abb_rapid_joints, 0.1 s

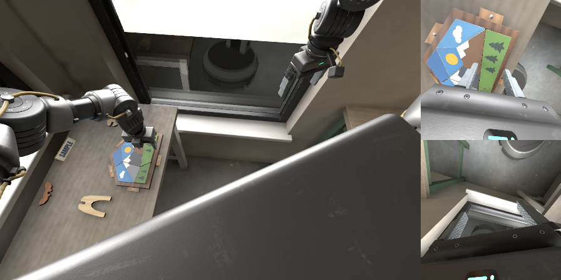R joints -39 123 21 125 -57 8 144, 391 -450 327, 0 0 -100, 0 100 0, 110. L joints 76 -1 -125 63 -53 2 -48, 540 72 57, 0 0 -100, -45 -89 0, 56. Torso joints 851. Base. Camera 110 -26 778, 43 -19 -88, -40 -92 0
T_ROB_R: MoveAbsJ [-39.4,122.8,20.6,124.6,-57.0,7.8,143.9], vmax, fine, tool0;
T_ROB_R: g_MoveTo 110.0;
T_ROB_L: MoveAbsJ [76.5,-0.6,-124.6,63.0,-53.2,2.3,-48.0], vmax, fine, tool0;
T_ROB_L: g_MoveTo 55.8;
Set_torso [851.0];
Set_base [0.0,0.0,0.0];

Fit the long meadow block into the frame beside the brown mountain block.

T_ROB_L: MoveAbsJ [79.3,1.0,-122.9,67.7,-55.2,2.0,-46.2], vmax, fine, tool0;
T_ROB_L: g_MoveTo 90.4;
Set_base [-0.1,0.0,0.0];
